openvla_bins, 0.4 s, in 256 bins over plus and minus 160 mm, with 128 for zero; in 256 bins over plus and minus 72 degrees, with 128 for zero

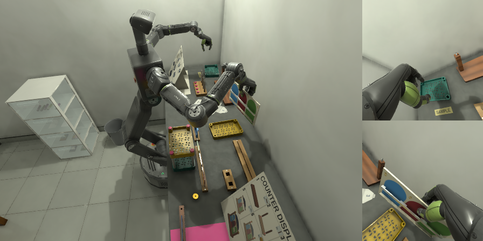R 362 -150 1039, 9 72 69, 90 -36 26, 0, tips 15 39 124, 21 54 125, 4 53 126, -13 50 121, -28 50 109. L 222 -617 1556, 10 72 68, -95 26 -14, 22, tips 15 -21 125, 15 -73 125, 6 -44 74, -10 -40 66, -21 -39 60. Base. Camera 925, -8 -72 -69

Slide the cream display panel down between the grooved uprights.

127 92 152 129 131 131 0 128 128 128 128 128 128 128 128 128 128 128 128 128 128 128 143 134 125 130 143 136 59 128 128 128 128 128 128 128 128 128 128 128 128 128 128 128 128 128 128
